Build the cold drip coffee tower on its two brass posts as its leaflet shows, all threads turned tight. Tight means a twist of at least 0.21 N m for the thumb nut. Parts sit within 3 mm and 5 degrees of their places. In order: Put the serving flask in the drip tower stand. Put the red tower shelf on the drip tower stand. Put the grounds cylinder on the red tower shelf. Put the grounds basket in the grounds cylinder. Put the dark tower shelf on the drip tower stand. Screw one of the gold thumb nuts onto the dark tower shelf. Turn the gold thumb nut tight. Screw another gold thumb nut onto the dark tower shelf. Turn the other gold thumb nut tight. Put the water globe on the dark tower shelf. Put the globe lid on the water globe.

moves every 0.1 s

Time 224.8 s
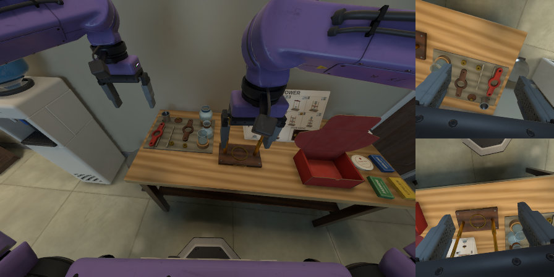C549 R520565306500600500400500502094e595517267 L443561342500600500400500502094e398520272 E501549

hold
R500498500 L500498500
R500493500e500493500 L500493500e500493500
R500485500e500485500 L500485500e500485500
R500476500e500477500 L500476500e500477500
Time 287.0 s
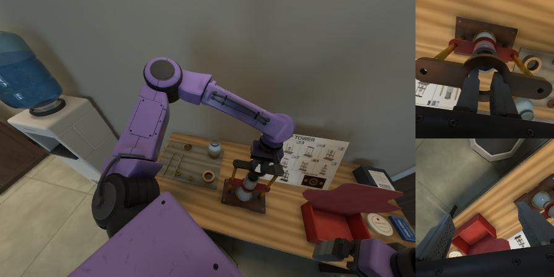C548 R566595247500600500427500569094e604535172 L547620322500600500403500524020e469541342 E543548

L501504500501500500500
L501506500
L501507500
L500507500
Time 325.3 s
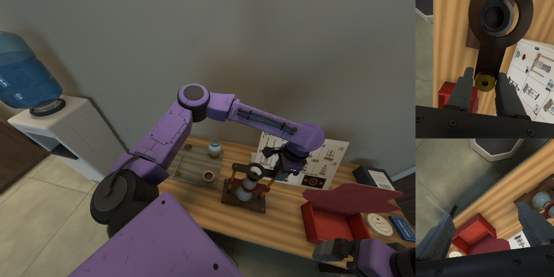C548 R566595247500600500427500569094e604535172 L567624317500600500519500598035e487557342 E543548

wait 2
L500500500500500500500
hold
L500500500500511500485
L500500500500532500500e499512503
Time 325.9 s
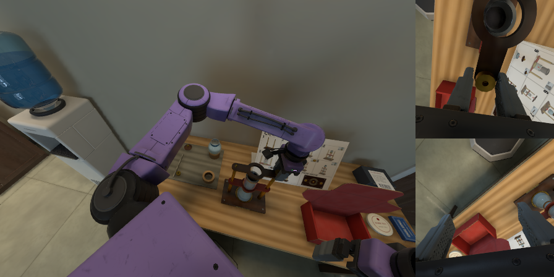C548 R566595247500600500427500569094e604535172 L567624317500600500519500598030e488557341 E543548

L500500500500552500500
L500500499499564500500e500522504
L499500499499568500500
L499500499499568500493e500524503
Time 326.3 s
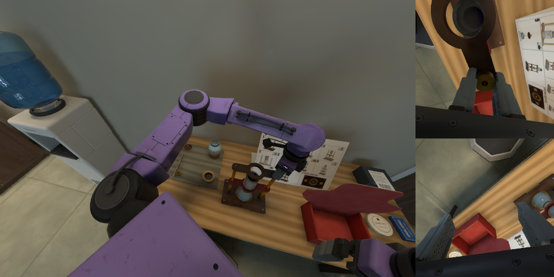C548 R566595246500600500427500569094e604535172 L567624317500600500573500568027e487563342 E543548

L499500499500568500500
L500500499500568500500e502525501
L500500499500565500500
L500500499500558500500
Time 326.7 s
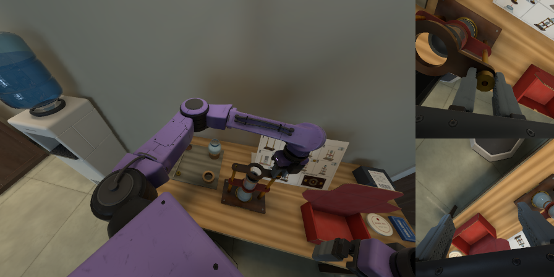C548 R566595246500600500427500569094e604535172 L567624317500600500600500498027e487571343 E543548

L500500499500550500500e499517500
L500500499500543500500
L500500499500538500500
L500500499500535500500
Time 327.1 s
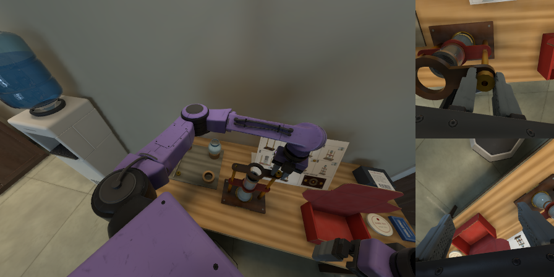C548 R566595246500600500427500569094e604535172 L567624317500600500585501448027e488575343 E543548

L500500499500531500500e500512499
L500500499500528500500
L500500499500525500500
L500500499500522500500
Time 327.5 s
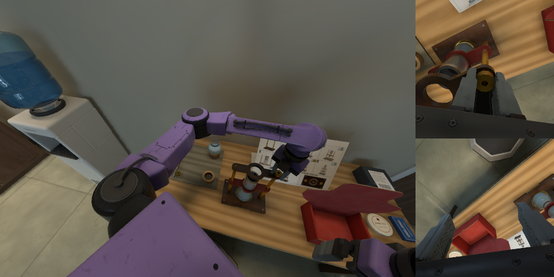C548 R566595246500600500427500569094e604535172 L567624317500600501563501422027e488579342 E543548

L500500499500519500500
L500500499500516500500
L500500499500512500500
hold
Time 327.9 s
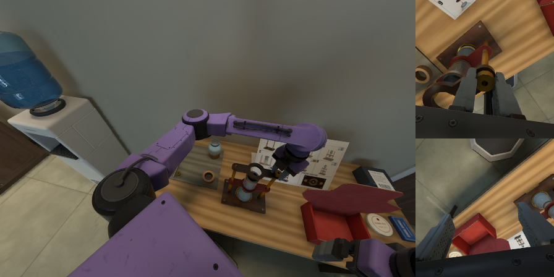C548 R566595246500600500427500569094e604535172 L567624317500600501547501412027e488580342 E543548

hold
hold
hold
L500500499500506500500
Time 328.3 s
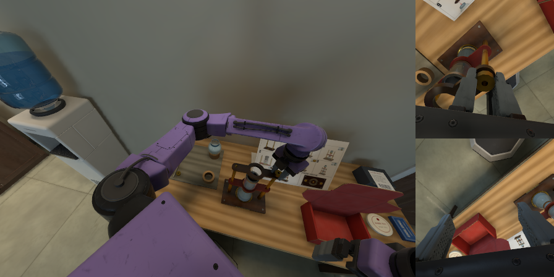C548 R566595246500600500427500569094e604535172 L567624317500600501544501410027e488580342 E543548

L500500499500511500500e501505499
L500500499500515500500
L500500499500514500500
hold
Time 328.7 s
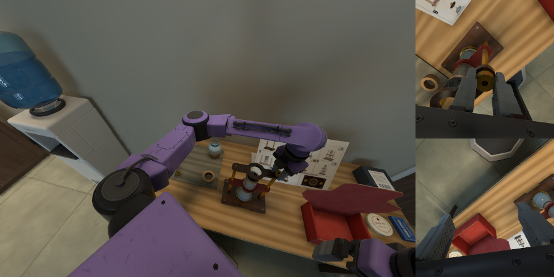C548 R566595246500600500427500569094e604535172 L567624317500600501531501405027e488581342 E543548

hold
hold
L500500499500502500500
hold
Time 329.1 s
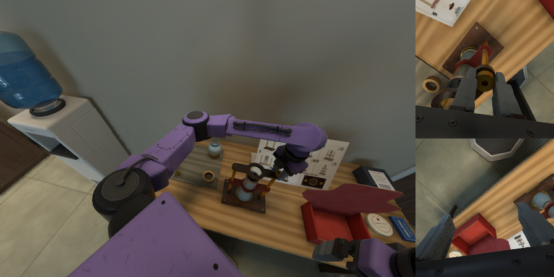C548 R566595246500600500427500569094e604535172 L567624317500600501529501404027e488581342 E543548

hold
hold
L500500499500501500512
hold
hold
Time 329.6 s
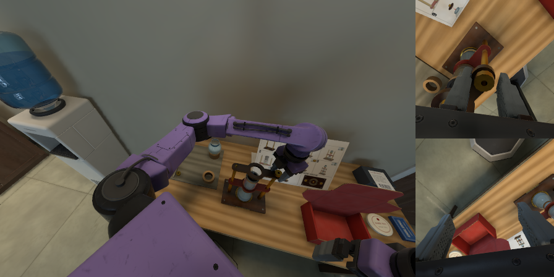C548 R566595247500600500427500569094e604535172 L567624317500600501528501404039e488581342 E543548

hold
hold
hold
L499487501
L498475501e499486502
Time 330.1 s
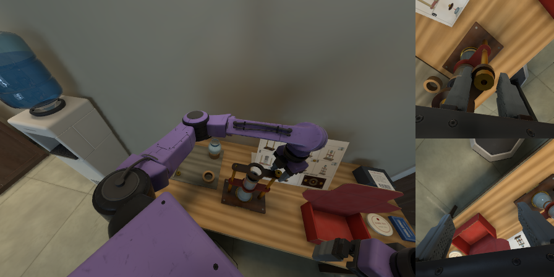C548 R566595246500600500427500569094e604535172 L567622317500600501528501404039e488581342 E543548

L493466504e496480504
L485467508e488482507
L469475516e471487513
L455483522499499500500
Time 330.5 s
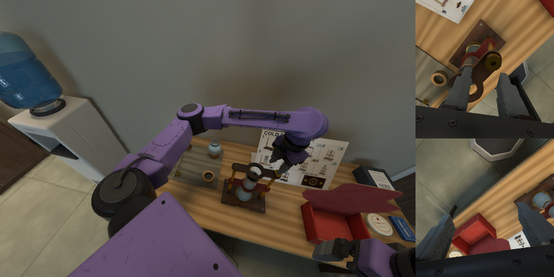C548 R566595247500600500427500569094e604535172 L561612320500600501528501404039e484575345 E543548

L443492527499497500500
L437498528500493500500
L435504528500485499500e431501510
L435507527501476498500e425503505
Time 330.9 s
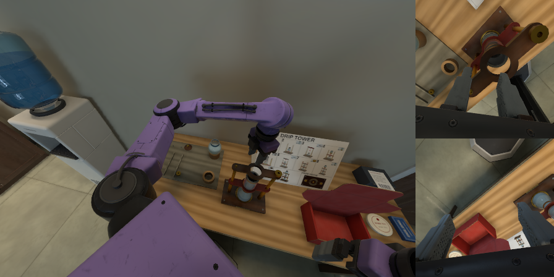C548 R566595246500600500427500569094e604535172 L542612329502600501538500407039e464574350 E543548

L435510526501468498500e423502499
Re499504499 L434512525502462498500e423500492
L434513525503458498500
L434515524504456497500
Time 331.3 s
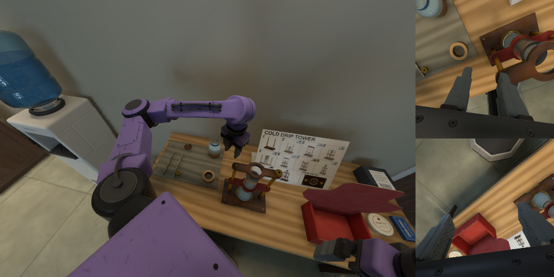C548 R566594246500600500427500568094e604535172 L520614338504600505572500431039e439574348 E543548

L434518523504453498500
L434520522505451498500
L434522521505449499500
L435525520506449500500
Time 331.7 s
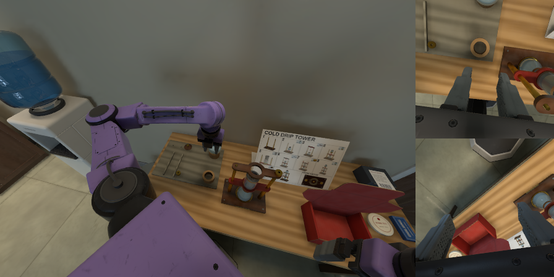C548 R566594247500600500427500569094e604535172 L499621346503599512598500479039e416572339 E543548

L435528518506448500500e452493460
L437532516506448501500e460491461
L438535515506448502500e468488465
L441540513505449503500
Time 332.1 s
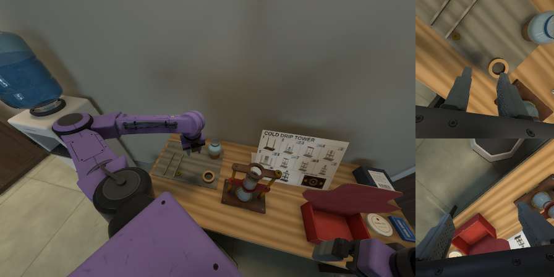C548 R566595247500600500427500569094e604535172 L479633351493598518593500537039e402571326 E543548

L444544511505451504500
L449549509505453504500
L455555506504455505500
L461559504503457505500
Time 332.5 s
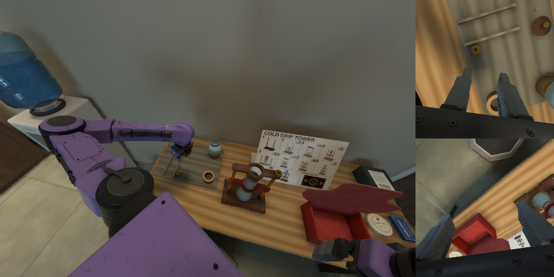C548 R566595247500600500427500569094e604535172 L462649354480597515560500580039e397569321 E543548

L469563503503460505500
L475565502502464504500
L483566500502472503500
L489563499501480502500
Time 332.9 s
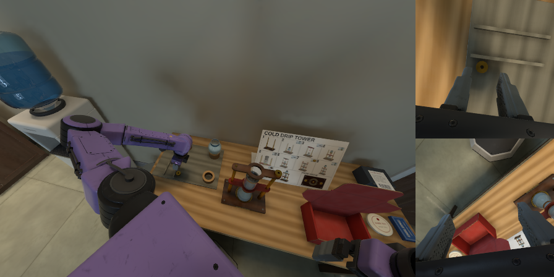C548 R566595246500600500427500569094e604535172 L454671355471595507525501597039e402573326 E543548

L494553499501488501500
L497540500
L499524500
hold
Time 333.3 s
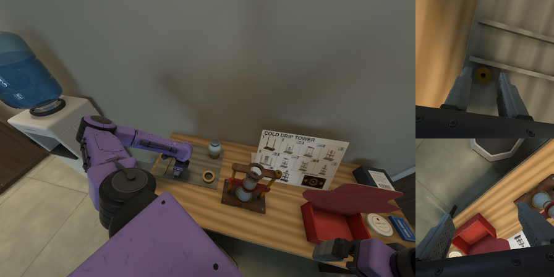C548 R566595246500600500427500569094e604535172 L453683355470595505517500599039e408578332 E543548

hold
hold
hold
L500502499499502497500
L500503499498503493500
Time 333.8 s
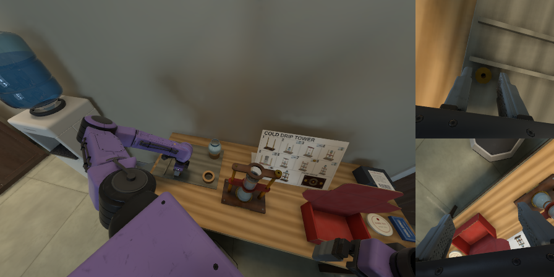C548 R566595247500600500427500569094e604535172 L453684355470595505518500598039e408578332 E543548

L500505499497504488500
L501505499496505484500
L501505499496505482500
L501506499496505482500
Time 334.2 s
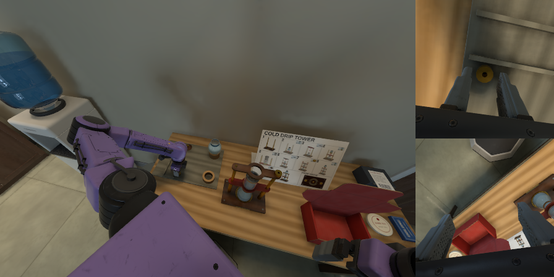C548 R566595247500600500427500569094e604535172 L453686354485599502523501597039e404575328 E543548

L500507500497504486500
L500509500498503490500
L500513501
L500515500
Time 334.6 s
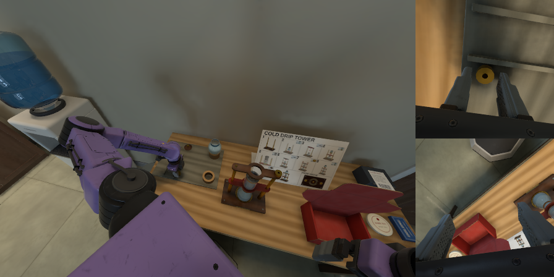C548 R566595247500600500427500569094e604535172 L453688354498600500527501596039e402574326 E543548

L500512500500500499500
hold
L500502500
hold
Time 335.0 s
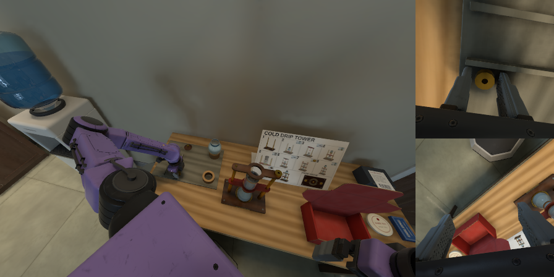C548 R566595246500600500427500569094e604535172 L453692354500600500527501596039e403575327 E543548

hold
L500500500500500500483
hold
hold
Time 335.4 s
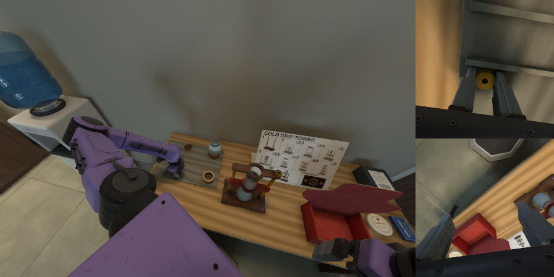C548 R566595247500600500427500569094e604535172 L453692354500600500527500596027e403575328 E543548

hold
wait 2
L500486500
L501470499500499500500
Re500500499 L504450499500492500500e482480479
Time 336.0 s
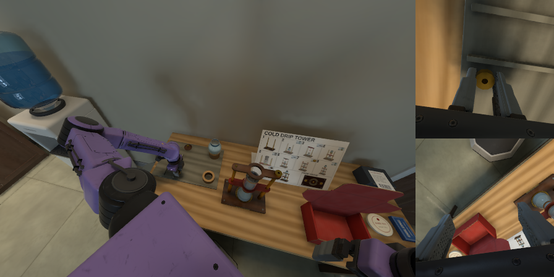C548 R566595246500600500427500569094e604535172 L453686354500600500526500596027e401574326 E543548

L507439497500483500500e482479476
L514432496500474500500e484479477
L521431494500468500500
L529434492499464500500
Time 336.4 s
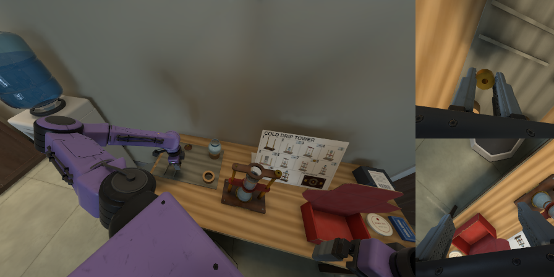C548 R566595247500600500427500569094e604535172 L458665353500600500498500600027e396567318 E543548

L535437490499461500500
L541441488499458500500
L546444487499457500500
L551449485499456500500
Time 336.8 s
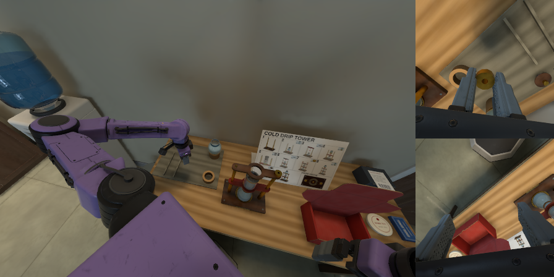C548 R566595247500600500427500569094e604535172 L471646349500600500453500588027e396567318 E543548

L555452484499456500500
L558456482500456500500
L559458481500457500500
L560461480500459500500
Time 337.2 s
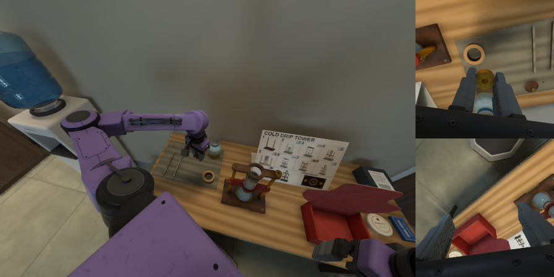C548 R566595246500600500427500569094e604535172 L487633344500600500420500560027e405571329 E543548

L561463479500462500500
L562465479500465500500e564515541
L562466478500469500500e568509537
L561468477500477500500e569504531
